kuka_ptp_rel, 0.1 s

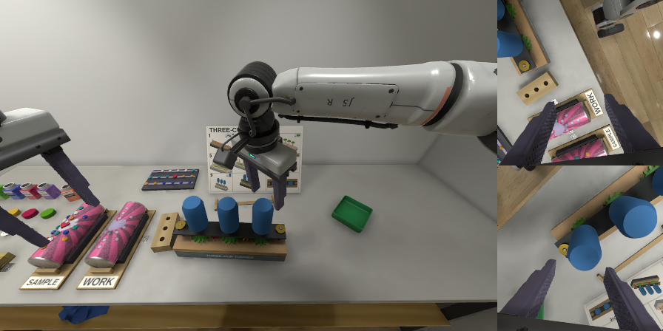R joints 110 4 -95 88 -80 93 -60, 442 16 258, 15 -13 -98, 62 79 -1, 69. L joints 133 84 -96 129 -61 115 -47, 270 350 328, 0 0 -100, -99 14 0, 69. Torso joints 390. Base. Head 10 38. Camera 155 14 572, 78 13 -61, 17 -99 0

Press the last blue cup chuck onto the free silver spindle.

R: PTP_REL {A1 1.33, A2 1.84, A3 1.38, A4 1.45, A5 1.59, A6 1.56, A7 -0.08}
R: GRIP(90.4)
